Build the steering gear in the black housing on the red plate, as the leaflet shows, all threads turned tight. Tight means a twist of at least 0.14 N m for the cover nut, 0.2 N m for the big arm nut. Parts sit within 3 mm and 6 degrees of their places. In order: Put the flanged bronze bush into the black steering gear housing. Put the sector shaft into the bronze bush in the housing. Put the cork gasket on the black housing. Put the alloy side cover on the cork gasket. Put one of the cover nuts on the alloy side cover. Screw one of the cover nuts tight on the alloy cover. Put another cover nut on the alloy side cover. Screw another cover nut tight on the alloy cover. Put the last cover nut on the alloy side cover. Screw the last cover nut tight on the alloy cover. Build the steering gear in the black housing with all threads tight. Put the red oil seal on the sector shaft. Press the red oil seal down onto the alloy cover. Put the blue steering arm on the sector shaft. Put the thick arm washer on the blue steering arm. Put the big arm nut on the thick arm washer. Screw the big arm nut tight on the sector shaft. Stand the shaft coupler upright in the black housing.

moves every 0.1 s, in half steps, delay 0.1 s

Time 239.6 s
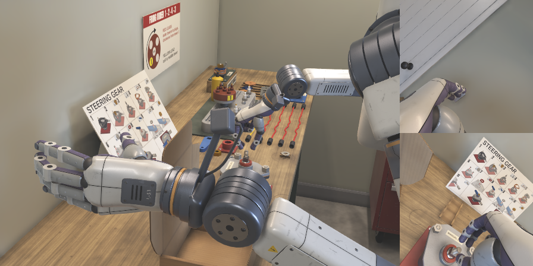C522 R537636559500600500405500530018t515530624i524563625m506563625r490540566l479539559e642589566 L463563395442497582581509558096t515512623i521394624m504394625r487393622l472396602e583604359

B508468512
B509460514
B511453516
B512446519
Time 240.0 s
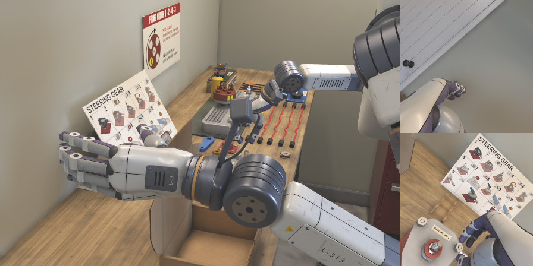C522 R537636573500600500403500526018t515530624i524563625m506563625r490540566l479539560e642589583 L470563407439497579579509561096t515512623i521394624m504394625r487393622l472396602e592604374

B512441521
B512437522
B511434522
B511431523
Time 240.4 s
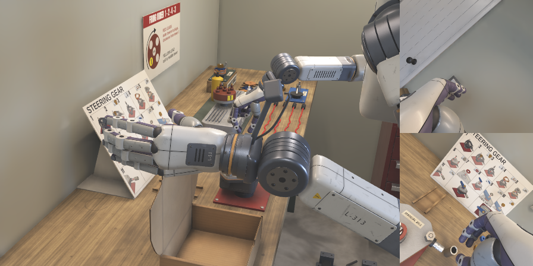C522 R538636594500600500402500520018t515530624i524563625m506563625r490540566l479539560e642589611 L482563424434497575575509566096t515512623i521394624m504394625r487393622l472396602e606604399

B510432524
B508433523
B506436522
B505440521
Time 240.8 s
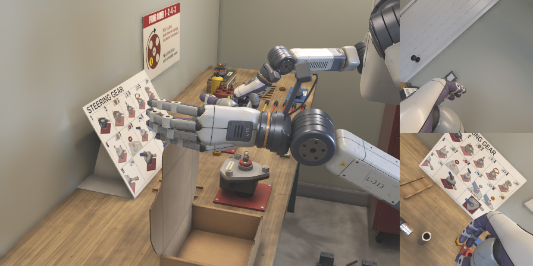C522 R539636617500600500401500513018t515530624i524563625m506563625r490540566l479539560e642589641 L495563443429497570570509571096t515512623i521394624m504394625r487393622l472396602e621604427

B504447518
B503453516
B501460514
B500467511
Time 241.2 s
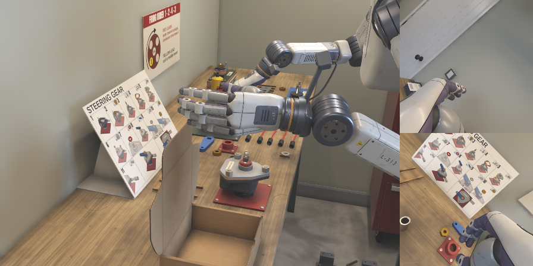C522 R541636632500600500400500508018t515530624i524563625m506563625r490540566l479539560e642589662 L506563457425497567566509574096t515512623i521394624m504394625r487393622l472396602e631604447

B501477508
B501486505
hold
hold
